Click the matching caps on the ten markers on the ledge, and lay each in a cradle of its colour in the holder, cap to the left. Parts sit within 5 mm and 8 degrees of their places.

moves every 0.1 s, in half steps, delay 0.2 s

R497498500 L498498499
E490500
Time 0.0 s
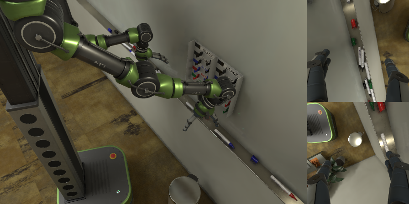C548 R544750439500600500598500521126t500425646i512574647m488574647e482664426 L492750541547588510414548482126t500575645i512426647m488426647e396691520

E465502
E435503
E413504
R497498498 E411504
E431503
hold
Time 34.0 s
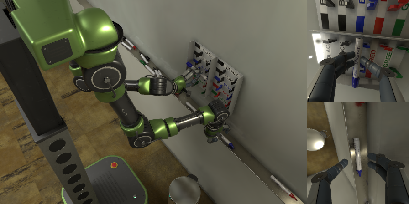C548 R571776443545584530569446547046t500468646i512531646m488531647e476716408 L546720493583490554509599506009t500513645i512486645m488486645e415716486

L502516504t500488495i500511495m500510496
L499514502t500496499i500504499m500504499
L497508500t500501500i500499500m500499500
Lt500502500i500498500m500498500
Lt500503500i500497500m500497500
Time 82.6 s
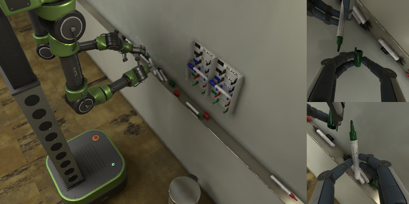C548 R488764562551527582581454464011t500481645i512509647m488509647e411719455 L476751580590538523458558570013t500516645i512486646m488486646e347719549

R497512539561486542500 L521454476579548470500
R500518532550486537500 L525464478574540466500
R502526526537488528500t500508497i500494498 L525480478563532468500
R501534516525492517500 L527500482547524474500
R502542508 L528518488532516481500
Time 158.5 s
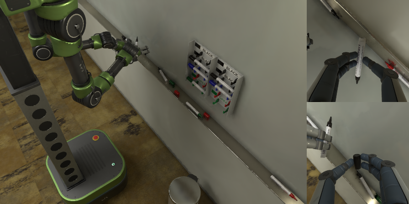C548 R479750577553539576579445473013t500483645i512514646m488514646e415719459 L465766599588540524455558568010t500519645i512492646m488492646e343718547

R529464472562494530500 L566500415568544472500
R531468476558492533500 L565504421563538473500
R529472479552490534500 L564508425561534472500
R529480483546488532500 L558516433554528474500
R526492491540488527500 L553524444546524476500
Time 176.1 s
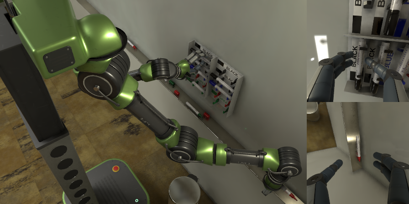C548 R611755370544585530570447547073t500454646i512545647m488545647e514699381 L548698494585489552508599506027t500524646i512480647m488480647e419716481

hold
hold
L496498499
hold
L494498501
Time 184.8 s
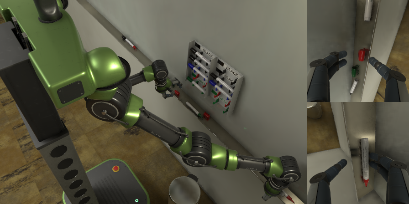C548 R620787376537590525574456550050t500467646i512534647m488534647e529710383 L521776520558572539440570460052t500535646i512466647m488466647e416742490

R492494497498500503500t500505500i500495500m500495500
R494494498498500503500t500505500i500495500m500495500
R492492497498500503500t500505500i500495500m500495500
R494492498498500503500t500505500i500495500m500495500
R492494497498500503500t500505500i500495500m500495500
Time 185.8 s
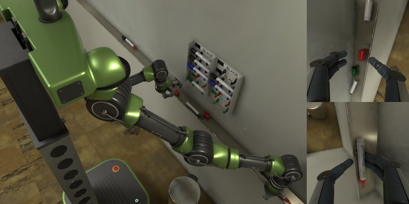C548 R619785375533592522576460551026t500481646i512524647m488523647e530709384 L521776520558572539440570460052t500535646i512466647m488466647e416742490

R496498499t500500499i500493499
Ri500492499m500494499
R496500499i500492499m500493500
Rm500493499
Ri500492499
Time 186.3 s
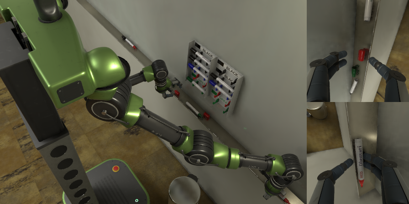C548 R619784375533592522576461551022t500480646i512519648m488519647e530709384 L520776520558572539440570460052t500535646i512466647m488466647e416742490

R494502498t500501500i500492499m500492499
R494500498
R494496498i500491499
R493494500i500492499m500492499
R493490500i500495499m500498499
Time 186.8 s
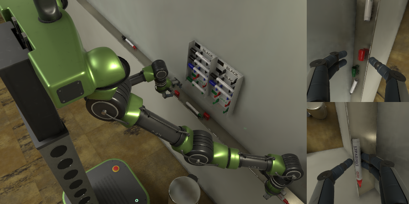C548 R619784375533592522576460551018t500479646i512514648m488514648e530709384 L520776520558572539440570460052t500535646i512466647m488466647e416742490

R493486500t500505499i500495498m500496498
R494484498t500508497i500493496m500493496
R497480501t500510496i500491495m500491496
R499478502502500497500t500508497i500491496
R501474503507500490500
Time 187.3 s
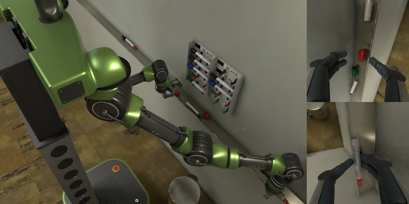C548 R619782375532592522576461551013t500482645i512512647m488512647e529710384 L521776520558572539440570460052t500535646i512466647m488466647e416742490

R501472503510500485500i500494498
R499478502
Rm500494498
hold
hold
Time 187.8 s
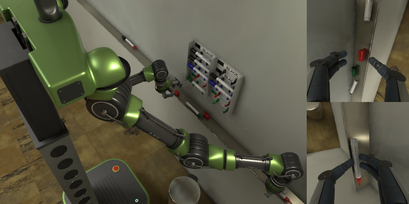C548 R619777375538589526574454549010t500483645i512510646m488510646e525714383 L521776520558572539440570460052t500535646i512466647m488466647e416742490

hold
R497492501 L497496501
R497480501e500484500 L497484501e502484501
R497464501e500466500 L497466501e502466501
R497446501e500450500 L497448501e504450501
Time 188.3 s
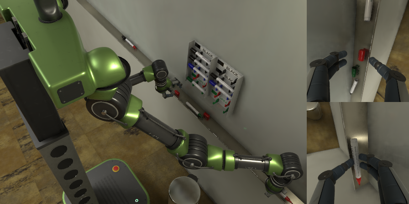C548 R619777376538589526574454549010t500483645i512510646m488510646e525714383 L521775520558572539440570460052t500535646i512466647m488466647e416741490

R497434501e500446500 L497434501e504444501
R496436499e500446500 L497436501e504446501
R497442501e502446501 L497442501e504446501
R497446501e503446499 L497446501e503448499
R497446501e503446499 L497450501e502448501
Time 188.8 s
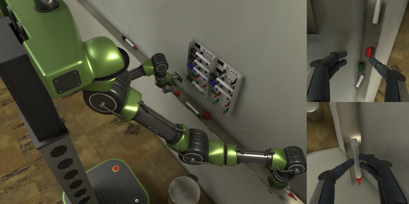C548 R619764376538589526574454549010t500483645i512510646m488510646e525704383 L520762520558572539440570460052t500535646i512466647m488466647e416731490

R497444501e502446501 L497448501e503448499
R497446501e502446501 L497448501e503448499
R497450501e502446501 L497452501e502448501
R497462501e503448499 L497464501e500450500
Re503464499 L497480501e500466500
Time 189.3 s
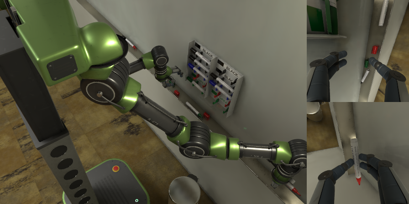C548 R619754376538589526574454549010t500483645i512510646m488510646e525693383 L520753520558572539440570460052t500535646i512466647m488466647e416720490

hold
hold
hold
R464498538502500494500 L494510498
R428502577504500491500 L489522495499500502500
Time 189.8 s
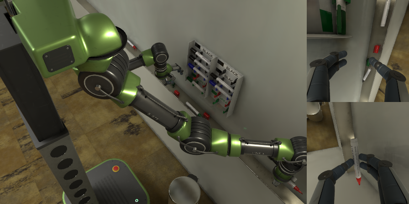C548 R619752376538589526574454549010t500483645i512510646m488510646e525689383 L520750520558572539440570460052t500535646i512466647m488466647e416716490

R398506610508500488500 L486534493498500503500
R390506618508500488500 L486536495495500504500
R391508620508500488500 L488538497495500504500
R396512620507500490500 L492538497495500504500
R399516622508498491500 L497538498495500507500
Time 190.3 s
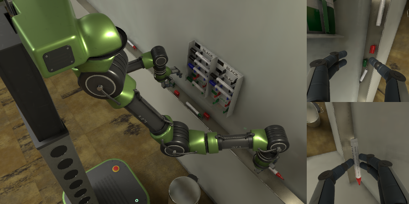C548 R600753398546584529570446547010t500483645i512510646m488510646e503706392 L518758519556574537438567459052t500535646i512466647m488466647e414717489

R401518624507498493500 L497538501495500507500
R401518624507498493500 L499538502494500508500
R402518625 L498540503494500508500
R404522626503500495500 L501538503494500508500
R408524626503500495500 L502538504494500508500
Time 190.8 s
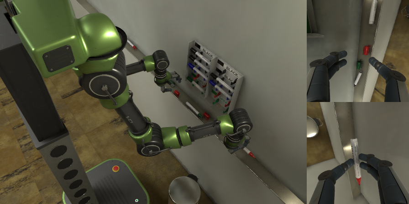C548 R582757421550580533567441545010t500483645i512510646m488510646e482715398 L518765519552578535435563457052t500535646i512466647m488466647e416716490

R410526628 L502536504493500507500
R411526626504498498500 L502532504493500507500
R413530627504498498500 L502526504495500507500
R415532628 L503522502497500505500
R420532624 L502516501497500505500
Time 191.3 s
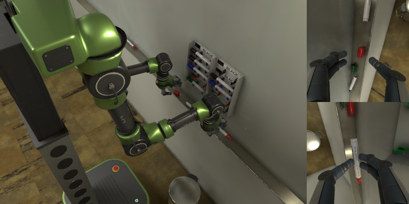C548 R562763451552578534565438544010t500483645i512510646m488510646e469718400 L519774520547582531432557454052t500535646i512466647m488466647e420715491

R427530617 L502510501
R437526602 L500506500
R447522585 L499506502
R464514556
hold
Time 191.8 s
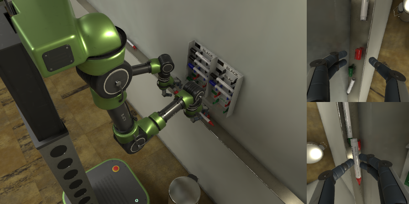C548 R549770474552578534565438544010t500483645i512510646m488510646e468717403 L520776520546584530431555453052t500535646i512466647m488466647e422715492

R494500508499500502500
hold
hold
hold
L502506501495500507500
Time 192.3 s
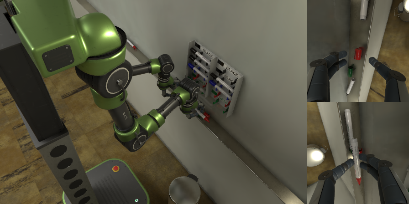C548 R548770476551579534565438544010t500483645i512510646m488510646e468717405 L520776520546584530431555453052t500535646i512466647m488466647e422715492

L505514503491500513500
L508520506486500520500
L510522507486500520500
L508524506490500515500
L505528503
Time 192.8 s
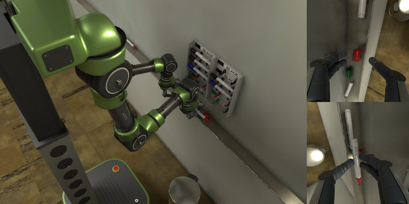C548 R548770476551579534565438544010t500483645i512510646m488510646e468717405 L521780521537590524426544450052t500535646i512466647m488466647e429712494

L502528501
R497498498 L500528500t500495500i500504500m500504500
L498520499i500505500m500505500
Lt500494500i500505500m500505500
L498502499t500494500i500505500m500505500
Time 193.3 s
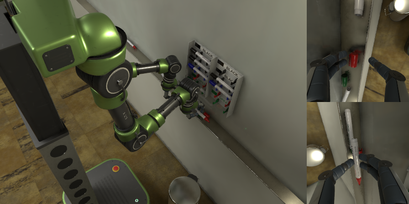C548 R548770476551579534565438544010t500483645i512510646m488510646e468717405 L522786522535591523425542449045t500531646i512470647m488469647e434710496

L497498498499500502500t500494500i500505500m500505500
L495496497t500494500i500505500m500505500
L494496498t500494500i500506500m500506500
L494494498498500503500t500494500i500506500m500506500
L494494498t500494500i500506500m500506500
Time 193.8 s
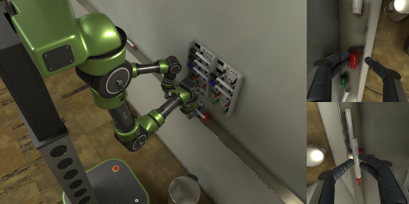C548 R548770476551579534565438544010t500483645i512510646m488510646e468717405 L521785521534591523424541449033t500524646i512474647m488474647e434710496

Lt500494500i500506500m500506500
L498496499t500499500i500506500m500506500
Li500507499m500507499
Li500507499m500507499
L497500498i500507499m500507499
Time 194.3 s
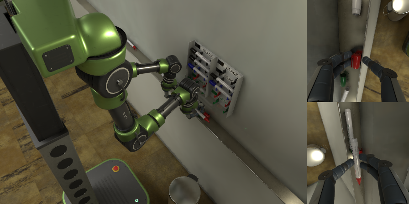C548 R548770476551579534565438544010t500483645i512510646m488510646e468717405 L521784521533592522424540449023t500521647i512481647m488480647e434710496

L497500498i500506499m500506499
L497496498t500497499i500502499m500502499
L497494498t500493498i500504499m500504499
L495490497t500490497i500506498m500506498
L495486497t500489496i500509497m500508497
L497482498m500509497
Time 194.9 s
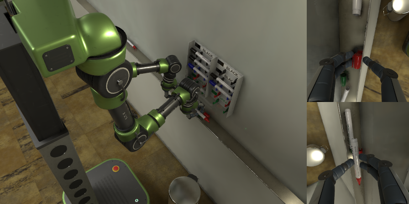C548 R548770476551579534565438544010t500483645i512510646m488510646e468717405 L521784521533592522424540449021t500520646i512482647m488482647e433710496

L497484498
Lt500491497
hold
hold
L502492501501500498500
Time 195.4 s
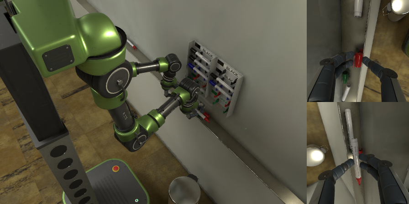C548 R548770476551579534565438544010t500483645i512510646m488510646e468717405 L521782521533592522424540449017t500518645i512484647m488484647e433710496

L502484504503500495500
L504476505507500490500
L503470502510500485500
L502478501
hold
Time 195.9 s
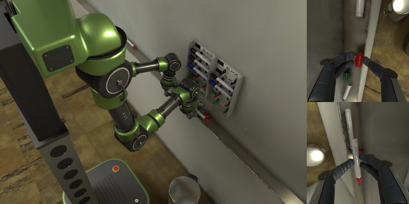C548 R548770476551579534565438544010t500483645i512510646m488510646e468717405 L521779521537590525426544450017t500518645i512484646m488484646e430711495

L500496500502500497500
hold
L498498499
hold
hold
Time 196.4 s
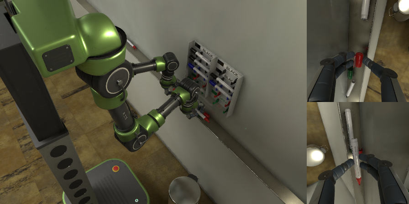C548 R548770476551579534565438544010t500483645i512510646m488510646e468717405 L522777521540588527427548451017t500518645i512484646m488484646e429712494

R475486512499478477500 L491472499500492483500
R453476526499454456500 L483446496498484464500
R432466539498436436500 L475426495494476445500
R427464542495432429500i500495499 L471420492490474433500
R429466546495434426500 L472424495482474427500
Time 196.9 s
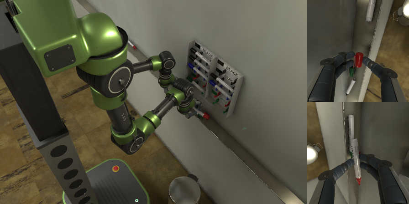C548 R543767480558569544542429556010t500483645i512510646m488510646e461718399 L520771521551581529439557445017t500518645i512484646m488484646e419716492

R437474554493438425500 L477428499474478424500
R442480560492440424500 L482434502466482426500
R446486565490440423500 L485438504460486427500
R449490571485442422500 L488444507453492431500
R452496576483444423500 L490446508449496433500
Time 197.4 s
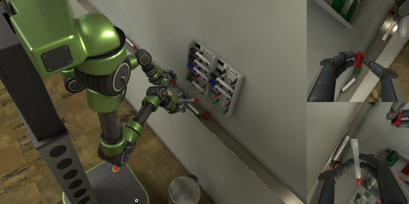C548 R529761493561536571466431564010t500483645i512510647m488510646e454718387 L516754521584549525486563424017t500518645i512484646m488484646e395718485

R458502583482448420500 L493450510444502437500
R464510587485450419500 L495454514440506442500
R472520590492456419500 L501458516440510447500
R477530586496462425500 L504464515440512454500
R484538574501470435500 L508476513447514461500
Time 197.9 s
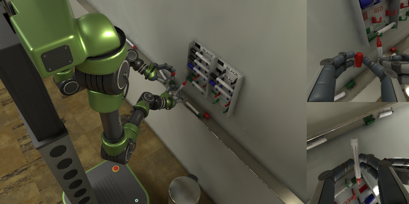C548 R522762510548516586420468551010t500483645i512510647m488510646e457718393 L516745522597520510503532405017t500518645i512484646m488484646e392718483

R486542559503476449500 L512490511455512469500
R491548538504484466500 L514508507469510479500
R495550521504490481500 L517520504481506489500
R497538508 L512518501492504494500
L507510497
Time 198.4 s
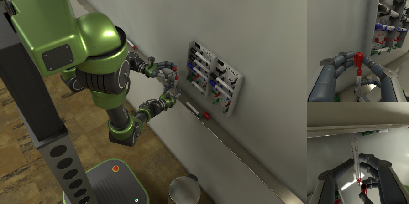C548 R519771522537501593407498537010t500483645i512510647m488510646e463717411 L518743525600501499499502400017t500518645i512484646m488484646e399718489

hold
hold
hold
R499500497 L499500497499500502500
hold
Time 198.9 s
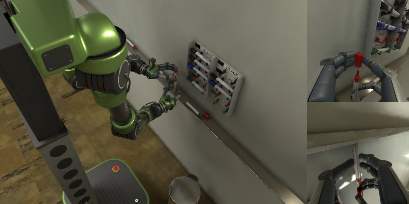C548 R519773522536500593407499536010t500483645i512510647m488510646e464716415 L519744524600500498498500400017t500518645i512484646m488484646e401718490

hold
Ri500494498
L498498499
hold
L499498497
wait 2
R498500496496500502500 L498512499499500497500
R499502494493500503500 L496526499
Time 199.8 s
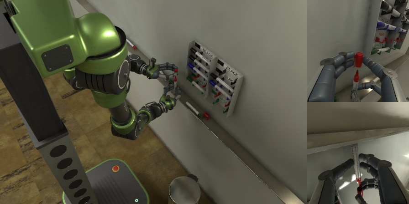C548 R519773522536500593407499536010t500483645i512510647m488510646e464716415 L519744524600501498498500400017t500518645i512484646m488484646e401718490

R497502493 L497534501499500497500
L498534499
R498502496 L498532499
L499532497
L498528499
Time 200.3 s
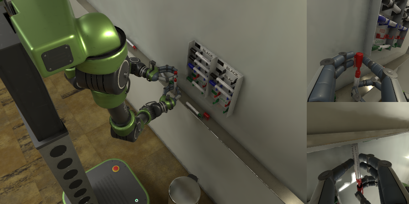C548 R519773522536503593407499536010t500483645i512510647m488510646e463716413 L519750524600499498498499400017t500518645i512484646m488484646e403718492

L499522497
hold
hold
L500500500
hold
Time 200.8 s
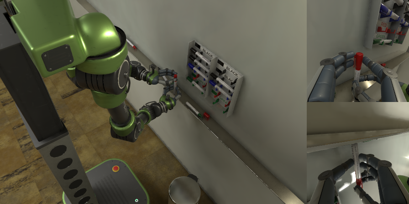C548 R519773522536503593407499536010t500483645i512510647m488510646e463716413 L519755524600499498498500400017t500518645i512484646m488484646e404718493

hold
hold
Rt500512496i500490495m500490496 Lt500496499i500503499m500504499
Rt500516493i500486493m500486494 Lt500501500i500501500m500501500
Rt500517493 Lt500502500i500498500m500498500
Ri500486493m500486494 Lt500503500i500497500m500497500
